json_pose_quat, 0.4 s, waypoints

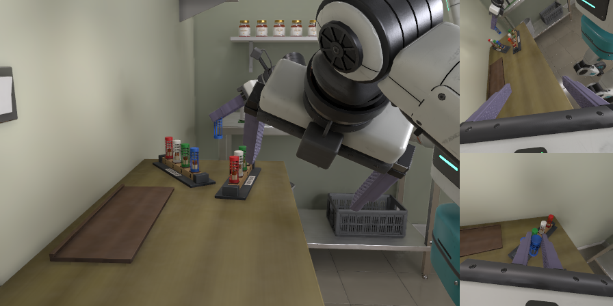R 649 -377 1042, 83 -21 -52, -25 -97 0, 24. L 387 258 1059, 17 -77 -62, -93 8 -35, 128. Base. Camera 380 747 1196, 20 -95 -22, -98 -20 0
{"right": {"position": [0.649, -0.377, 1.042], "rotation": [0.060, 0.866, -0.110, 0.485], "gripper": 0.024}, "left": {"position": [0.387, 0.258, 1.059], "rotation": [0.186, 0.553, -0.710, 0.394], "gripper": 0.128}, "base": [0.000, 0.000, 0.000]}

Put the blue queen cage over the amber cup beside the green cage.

{"right": {"position": [0.594, -0.447, 1.040], "rotation": [0.107, 0.852, -0.192, 0.475], "gripper": 0.015}, "left": {"rotation": [0.185, 0.553, -0.710, 0.394]}}
